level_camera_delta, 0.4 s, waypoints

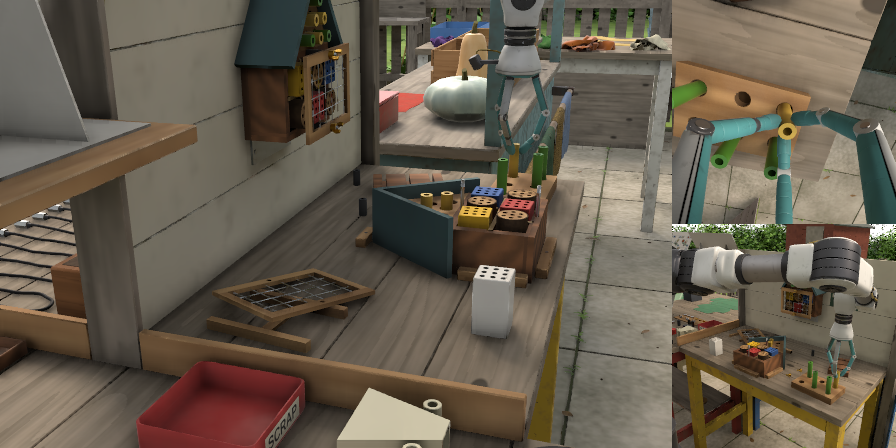R 346 376 1485, 0 100 0, 61 0 79, 13, tips 0 -10 199, 13 8 199, -12 7 199. Base. Camera 1310, -1 34 94, 100 2 0

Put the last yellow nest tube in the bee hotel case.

R494430491500501500487t500512496i483490493m517490493 B500500500
